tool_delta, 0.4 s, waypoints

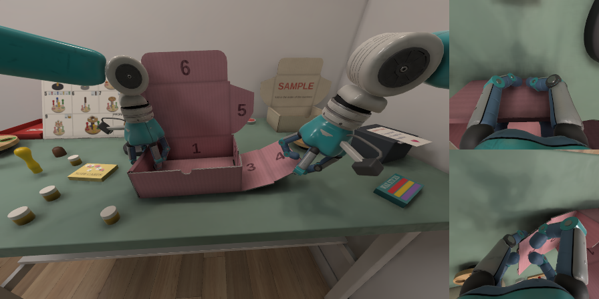R 162 205 266, -23 95 19, -73 -30 61, 5, tips 0 0 123, 19 0 91, 0 19 91, -19 0 91. L -188 235 326, 2 100 -1, -71 2 70, 12, tips 0 13 119, 13 0 120, 0 -12 118, -11 0 118. Base. Head -3 30. Camera 1107, 0 50 87, 100 0 0

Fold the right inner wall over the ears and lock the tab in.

R505520476512508471499t500501500i500500500m500500500r500500500 L501499513500501501488t500477482i465500468m500528477r528500476 B500500500
